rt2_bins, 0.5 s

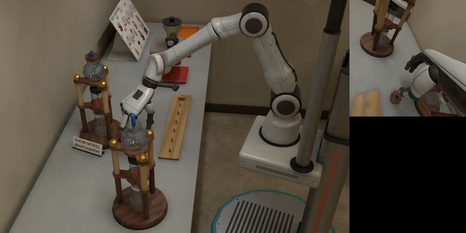R 591 243 148, 0 1 -100, 40 92 1, 70, tips 21 21 177, 34 112 178, 9 113 177, -14 57 93, -30 56 85. Base. Camera -103 1466 1244, 32 -74 -59, -92 -40 -1

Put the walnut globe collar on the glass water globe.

0 139 89 61 128 128 128 124 128 128 128 128 128 128 128 128 128 128 128 128 128 128 128 128 128 128
